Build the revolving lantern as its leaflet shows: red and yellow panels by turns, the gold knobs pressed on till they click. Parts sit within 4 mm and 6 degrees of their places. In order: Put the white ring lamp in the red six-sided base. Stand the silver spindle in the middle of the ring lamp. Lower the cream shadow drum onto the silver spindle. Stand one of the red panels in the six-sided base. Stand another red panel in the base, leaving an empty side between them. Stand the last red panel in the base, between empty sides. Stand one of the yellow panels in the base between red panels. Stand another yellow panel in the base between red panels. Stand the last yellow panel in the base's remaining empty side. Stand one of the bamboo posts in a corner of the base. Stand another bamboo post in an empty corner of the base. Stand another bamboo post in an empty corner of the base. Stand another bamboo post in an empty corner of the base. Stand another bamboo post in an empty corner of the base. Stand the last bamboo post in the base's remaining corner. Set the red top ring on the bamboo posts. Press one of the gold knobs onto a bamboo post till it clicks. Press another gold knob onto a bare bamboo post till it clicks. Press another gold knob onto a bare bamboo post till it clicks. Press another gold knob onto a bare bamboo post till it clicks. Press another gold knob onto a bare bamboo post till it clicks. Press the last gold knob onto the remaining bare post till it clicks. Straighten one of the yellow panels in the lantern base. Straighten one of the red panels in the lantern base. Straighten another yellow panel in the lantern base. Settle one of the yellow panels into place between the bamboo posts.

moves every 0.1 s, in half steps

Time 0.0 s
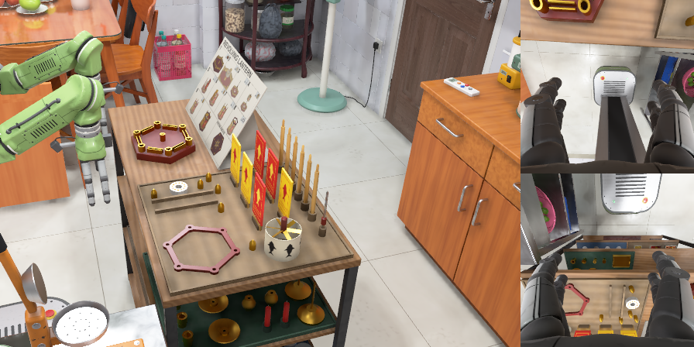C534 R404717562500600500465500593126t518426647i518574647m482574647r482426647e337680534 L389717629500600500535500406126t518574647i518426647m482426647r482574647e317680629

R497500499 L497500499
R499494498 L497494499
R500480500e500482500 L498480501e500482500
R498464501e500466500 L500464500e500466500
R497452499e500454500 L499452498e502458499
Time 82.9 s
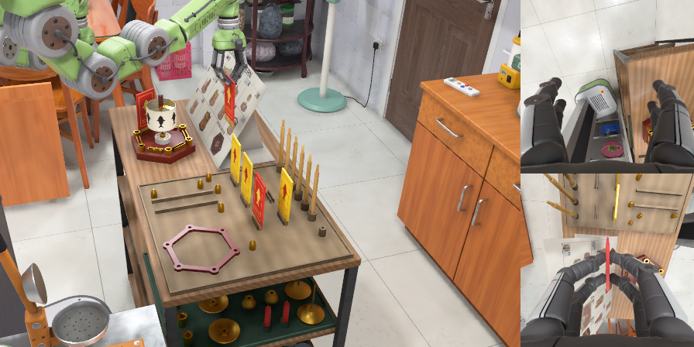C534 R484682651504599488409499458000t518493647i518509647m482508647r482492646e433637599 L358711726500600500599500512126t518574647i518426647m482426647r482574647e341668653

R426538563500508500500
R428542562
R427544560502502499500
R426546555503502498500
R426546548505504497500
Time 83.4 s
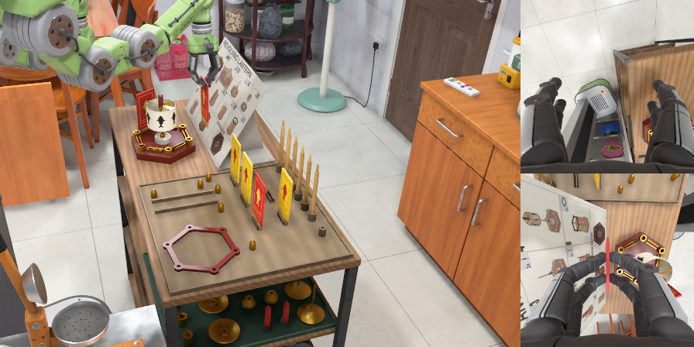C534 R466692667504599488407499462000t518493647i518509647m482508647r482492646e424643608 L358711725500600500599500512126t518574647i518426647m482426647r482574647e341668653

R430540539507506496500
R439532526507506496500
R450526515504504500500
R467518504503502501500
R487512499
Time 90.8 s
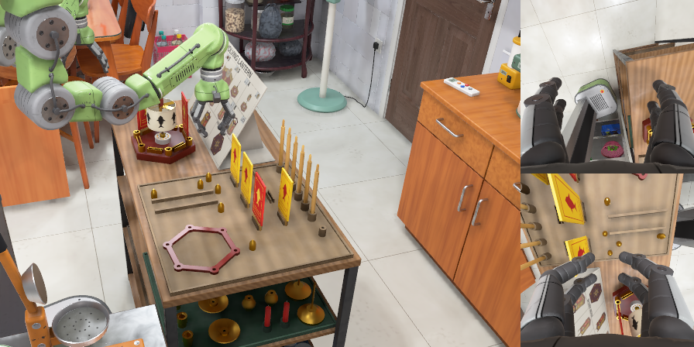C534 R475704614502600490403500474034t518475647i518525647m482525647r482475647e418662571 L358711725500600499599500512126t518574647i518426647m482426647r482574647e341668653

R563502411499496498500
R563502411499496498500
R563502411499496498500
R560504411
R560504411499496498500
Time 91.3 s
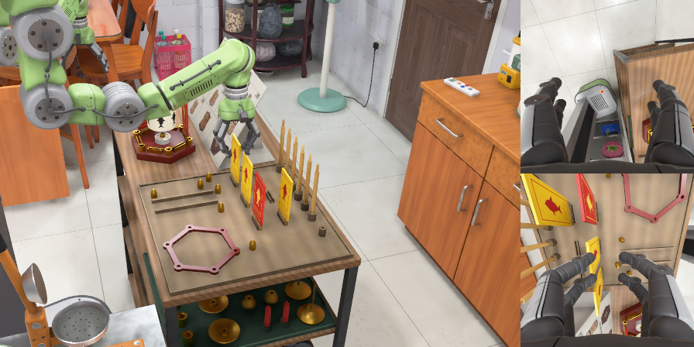C534 R495705589503600491405500470034t518475647i518525647m482525647r482475647e424662563 L358711725500600500599500512126t518574647i518426647m482426647r482574647e341668653

R557504410
R551506416499498498500
R545506425499498498500
R534506441
R523506457499498498500
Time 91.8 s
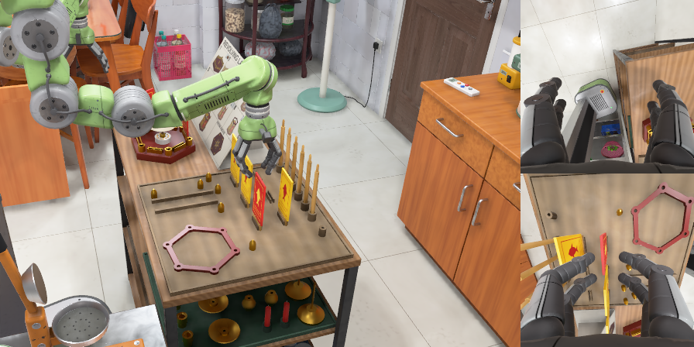C534 R507707571503600490405500468034t518475647i518525647m482525647r482475647e432662557 L358711725500600500599500512126t518574647i518426647m482426647r482574647e341668653

R510508478
R500506493
R497506499
R498504501
hold
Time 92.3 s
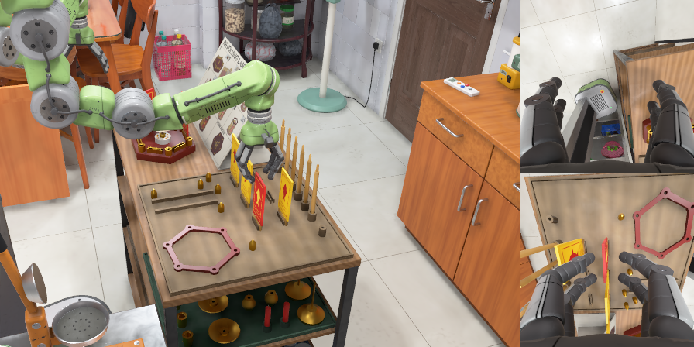C534 R508709568503599490405500468034t518475647i518525647m482525647r482475647e432663557 L358711725500600500599500512126t518574647i518426647m482426647r482574647e341668653

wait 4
R496498500
hold
R497500499
hold
hold
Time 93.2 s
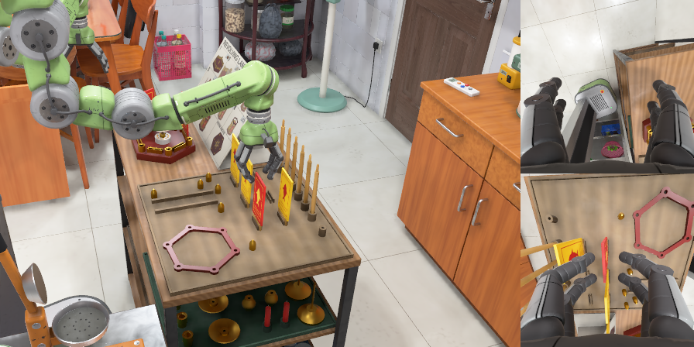C534 R508709568504599490405500468034t518475647i518525647m482525647r482475647e432663557 L358711725500600500599500512126t518574647i518426647m482426647r482574647e341668653

R503510501t500503500i500496500m500497500r500503500
R506522501t500505500i500494500m500495500r500505500
R504526500500498500500t500505500m500495500r500505500
R503520501t500505500i500494500m500495500r500505500
R499512498t500505500i500494500m500495500r500505500
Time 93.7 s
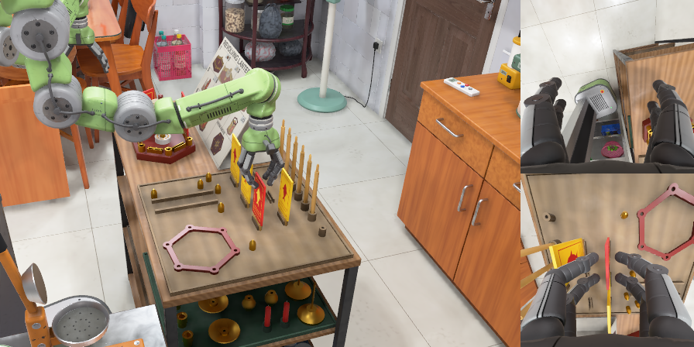C534 R509714569503599490406500467021t518482647i518518647m482519647r482481647e433665557 L358711725500600500599500512126t518574647i518426647m482426647r482574647e341668653

R497506499t500505500i500494500m500495500r500505500
Rt500505500i500494500m500495500r500506500
Rt500505500i500494500m500494500r500506500
Rt500505500i500494500m500494500r500506500
Rt500505500i500494500m500494500r500506500
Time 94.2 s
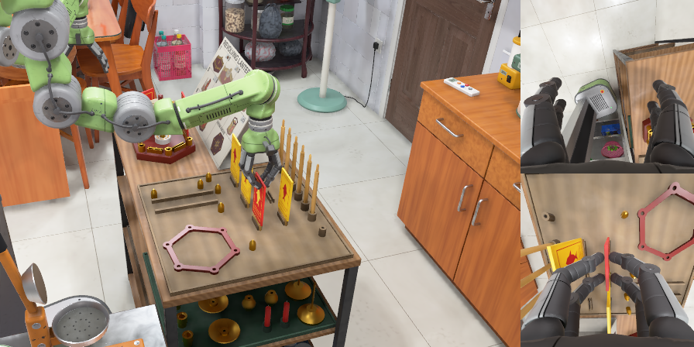C534 R509715569504599490406500467006t518489647i518510647m482512647r482488647e433665557 L358711725500600500599500512126t518574647i518426647m482426647r482574647e341668653

Rt500505500i500494500m500494500r500506500
Rt500501500i500498499m500494500r500506500
R498500497t500503498i500494497m500496498r500504498
Rt500506497i500489495m500491495r500509495
Rt500510496i500485493m500487493r500514493
R499496498t500510496i500485493m500487493r500514493
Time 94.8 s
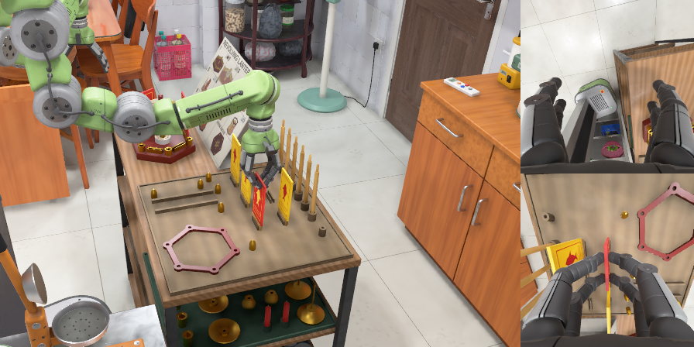C534 R509715569503599490406500467000t518491647i518507647m482508647r482492647e433665557 L358711725500600500599500512126t518574647i518426647m482426647r482574647e341668653

R499482498m500487494
R496468500
R484466508501496502500
R468468517501490502500r500513494
R448468530500484500500
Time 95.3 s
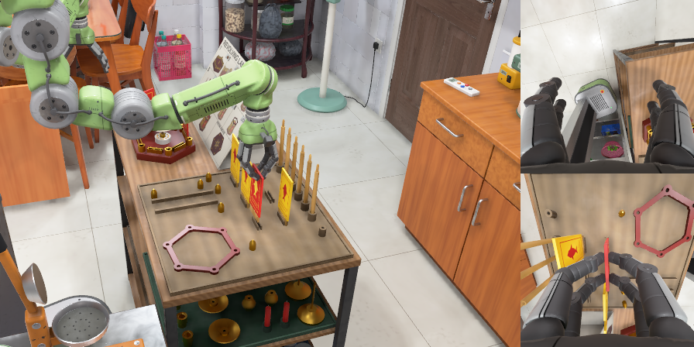C534 R506708571503600491407500464000t518491647i518507647m482508646r482492646e431663557 L358711725500600500599500512126t518574647i518426647m482426647r482574647e341668653

R430466543500478500500
R422466553502476499500
R420470561502474499500
R422478568500472500500
R426484570499474503500
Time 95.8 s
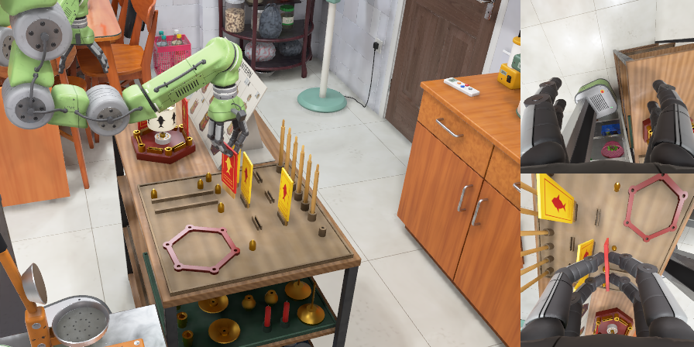C534 R486700585508599492418502443000t518491647i518507647m482508646r482492646e415662558 L358711725500600500599500512126t518574647i518426647m482426647r482574647e341668653

R427488572500474504500
R427490572500474504500
R424492571501474502500
R424492571503474498500
R426496574505474497500
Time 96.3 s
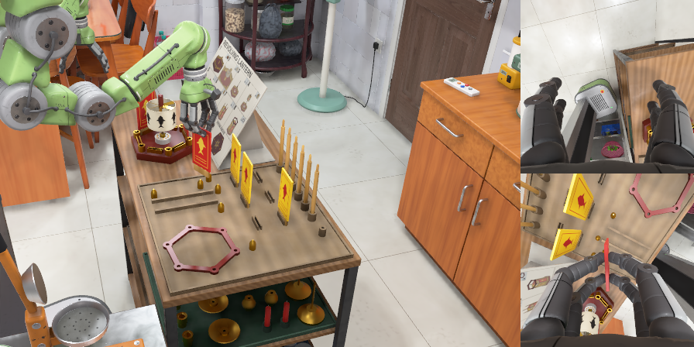C534 R468698603509599494432501427000t518491647i518507647m482508646r482492646e406661560 L358711725500600500599500512126t518574647i518426647m482426647r482574647e341668653

R430500577505474497500
R430504577503472501500
R429506575499470506500
R429508575496470505500
R429506575499470503500
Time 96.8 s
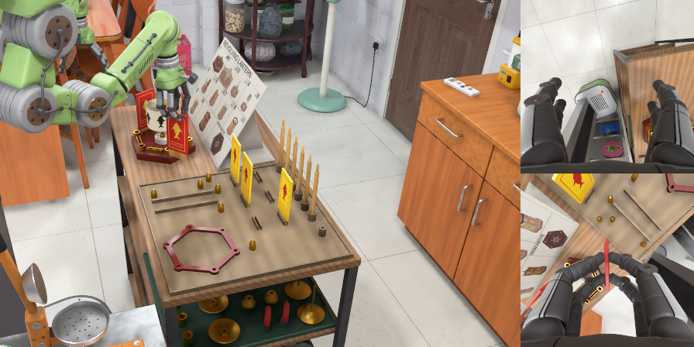C534 R447699626510599496455501411000t518491647i518507647m482508646r482492646e402661565 L358711725500600500599500512126t518574647i518426647m482426647r482574647e341668653

R428506573503472501500
R428504571504474500500
R434504565503478501500
R443506557503480501500
R464510548503484501500
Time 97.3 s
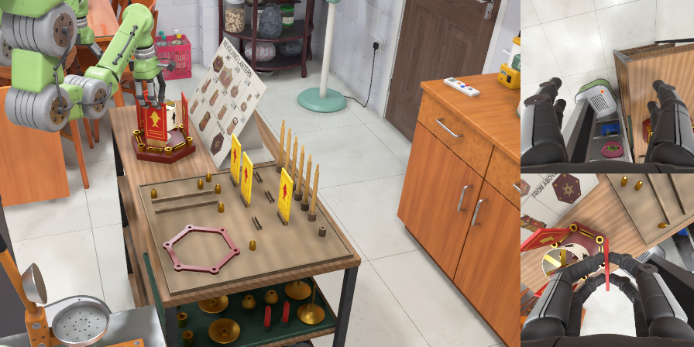C534 R429700644511599499477502403000t518491647i518507647m482508646r482492646e400662574 L358711725500600500599500512126t518574647i518426647m482426647r482574647e341668653

R483512537504490500500
R496510519504494500500
R499508503
R501506497
R500504496
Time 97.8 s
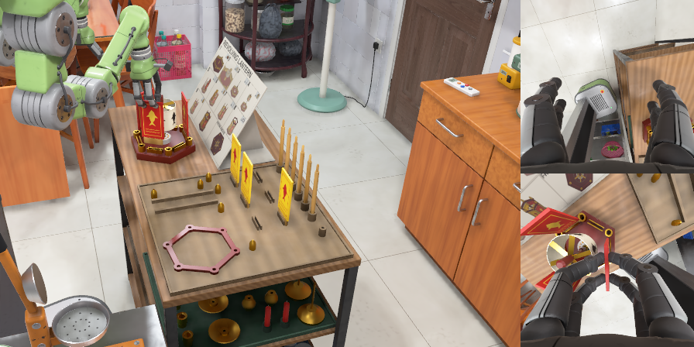C534 R427703650511599501482503402000t518491647i518507647m482508646r482492646e400664577 L358711725500600500599500512126t518574647i518426647m482426647r482574647e341668653

hold
hold
hold
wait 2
R502498496
hold
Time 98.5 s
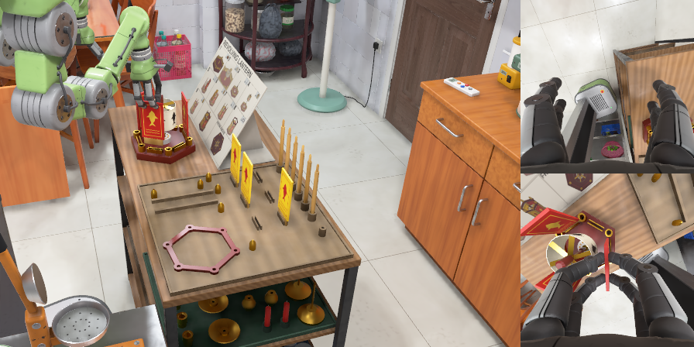C534 R427704650511599502482504402000t518491647i518507647m482508646r482492646e400664577 L358711725500600500599500512126t518574647i518426647m482426647r482574647e341668653

hold
hold
R501502497496502498500
R501504497495502496500
R501504497
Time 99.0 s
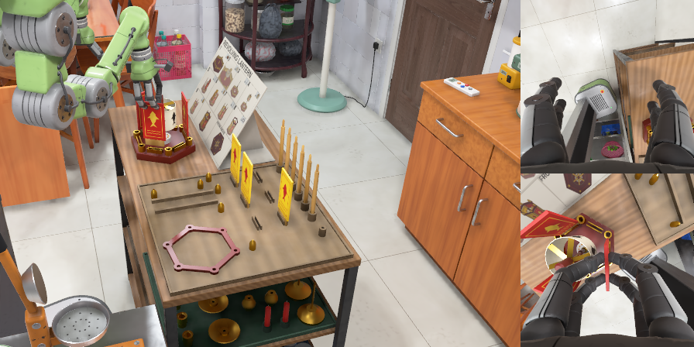C534 R427704650513599499481502402000t518491647i518507647m482508646r482492646e400664578 L358711725500600500599500512126t518574647i518426647m482426647r482574647e341668653

R500506496
R500510496
R500514496
R499516498500506500500
R499518498500512500500
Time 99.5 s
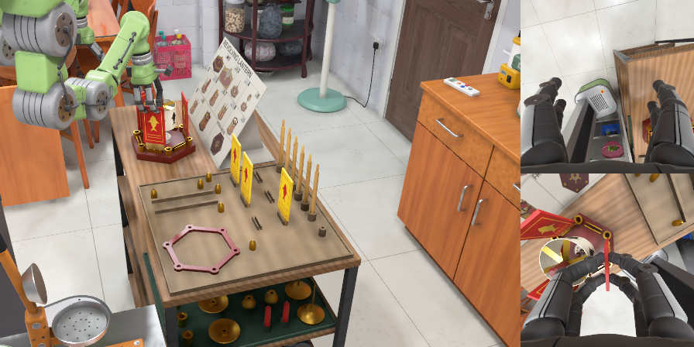C534 R427708650513599499478502402000t518491647i518507647m482508646r482492646e400665578 L358711725500600500599500512126t518574647i518426647m482426647r482574647e341668653

R499516498500520500500
R501516497500528500500
R500510496500520500500t500511495i500487494r500510495
R500504496
Ri500490495r500508497
hold
Rt501509496i500492497m500488496r500506498
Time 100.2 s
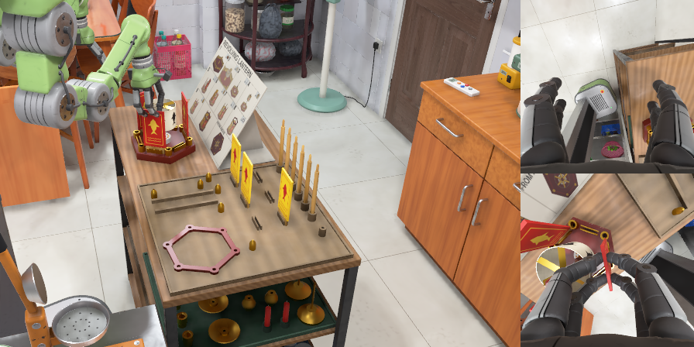C534 R427711649512599497465501406001t518489647i518506647m482511647r482494646e400667579 L358711725500600500599500512126t518574647i518426647m482426647r482574647e341668653

Rt500503499i500497499m500496499r500502499
Rt500499500i500501500m500501500r500500499
Rt500499500r500499500
Rt500498500i500502500m500501500r500498500
Rt500498500i500502500m500502500r500497500
Rt500495500i500507500m500505500r500493500
Rt500493499i500511500m500508499r500490500
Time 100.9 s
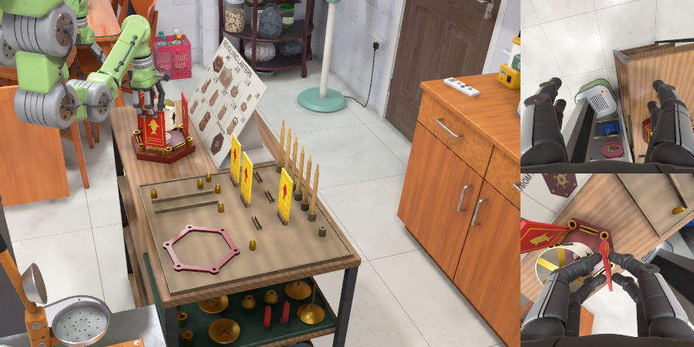C534 R427711649512599497465501406011t518484648i518511647m482516648r482489646e400667579 L358711725500600500599500512126t518574647i518426647m482426647r482574647e341668653

Rt500495499m500505499
Rr500494500
Rt501500500r500497501
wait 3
Rt500495500i500506500m500505500r500494500
R499492498t500494500m500506500
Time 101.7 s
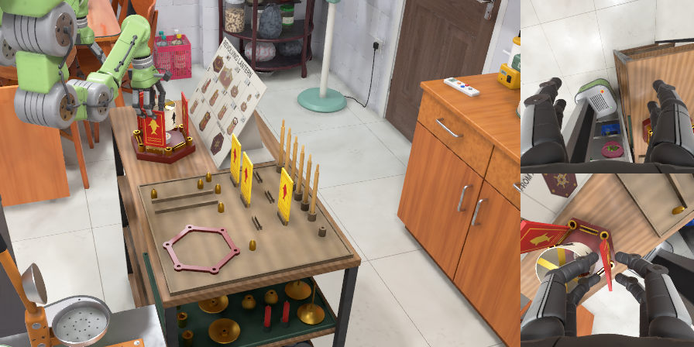C534 R427711649512599497465501406025t519480647i518520647m482520647r482480647e400667579 L358711725500600500599500512126t518574647i518426647m482426647r482574647e341668653

R499480498m500505500
R501470494
R515470486503504501500
R535474476504510500500
R556476465502518499500
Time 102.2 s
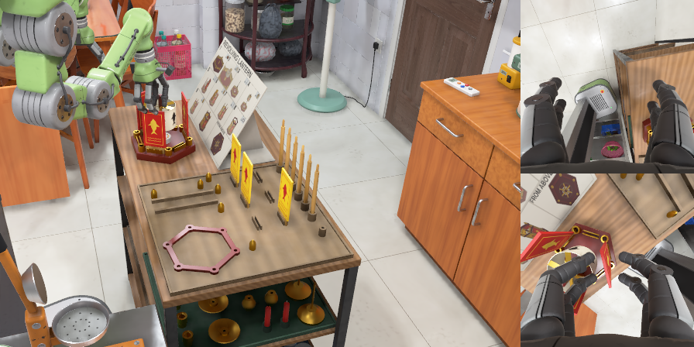C534 R431704647512599498461503408034t519475647i518525647m482525647r482475647e401665578 L358711726500600499599500512126t518574647i518426647m482426647r482574647e341668653

R571478456498526501500
R580484450497530502500
R580490450497532502500
R579494446498534501500
R581496440500534500500
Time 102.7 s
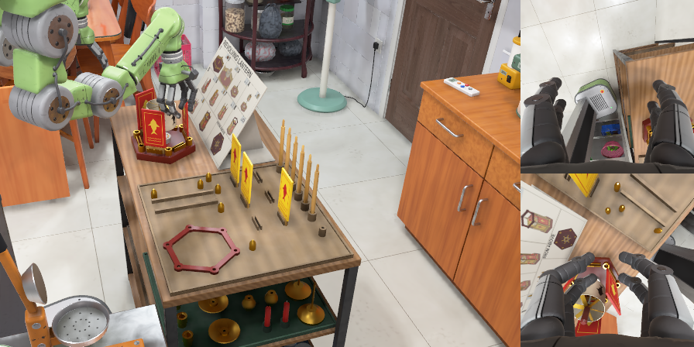C534 R452701635509599494437501422034t519475647i518525647m482525647r482475647e408661575 L358711725500600499599500512126t518574647i518426647m482426647r482574647e341668653

R580498436502532499500
R578498432500528500500
R574502430497526502500e530488488
R571504425495526503500
R570506423497524502500
